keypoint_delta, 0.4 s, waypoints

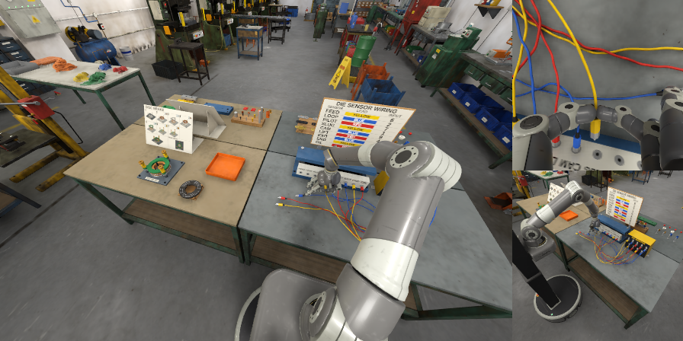R 400 814 573, 15 99 0, -97 15 20, 0, tips 0 -14 158, 30 105 172, 0 8 160, -30 95 176. Base. Camera 889, 0 74 67, 100 0 0

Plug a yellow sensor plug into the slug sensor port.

R497520549505499496506500500t500505498i500505496m500493496r500504498 B500500500
